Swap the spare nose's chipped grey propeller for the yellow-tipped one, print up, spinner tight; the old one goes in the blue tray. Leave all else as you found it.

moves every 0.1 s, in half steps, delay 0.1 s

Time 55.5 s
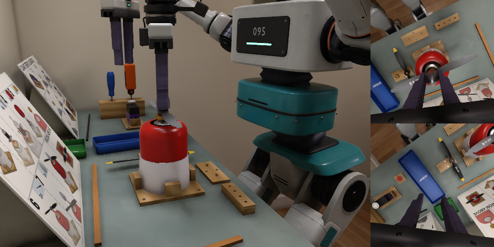C517 R454522483500600500463500407044e477465554 L486540421500600500517500401031e548469377

L500500500500390500500
L500500500499390498500e504474516
L500500500499390498500
L500500500500390500500e506472520
L500500500500390500500
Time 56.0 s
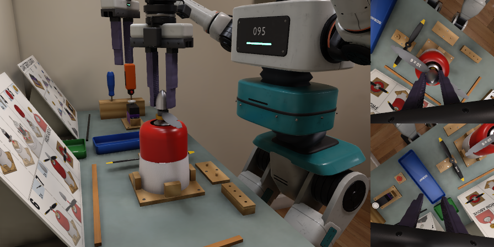C517 R454522483500600500463500407044e477465554 L486540421500600500594500465031e549462381

L500500500499390498500e504472525
L500500500500390500500
L500500500498398501500
L500496500500438500500
L500494500500478500500
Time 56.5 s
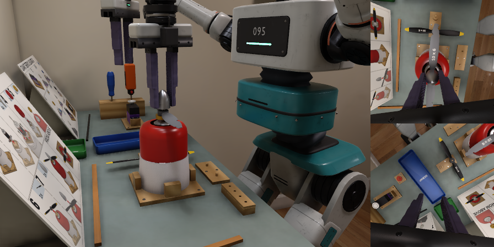C517 R454522483500600500463500407044e477465554 L486540421500600500581500558031e551455387

hold
L500498500
hold
hold
L500486500
L500470500e508486507
